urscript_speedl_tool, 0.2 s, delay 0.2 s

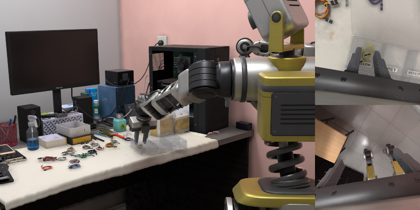R 309 304 1536, 0 100 0, 100 0 -7, 110. L -85 513 1802, -15 91 38, 93 0 37, 27. Camera 544, 0 19 98, 100 2 0

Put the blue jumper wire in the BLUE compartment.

speedl(in_tool([0.000, 0.000, 0.000, 0.00, 0.00, 0.00]), a=5) # right
rq_move(0) # right
speedl(in_tool([0.006, -0.117, -0.142, 0.00, -0.06, -0.02]), a=5) # left
rq_move(185) # left
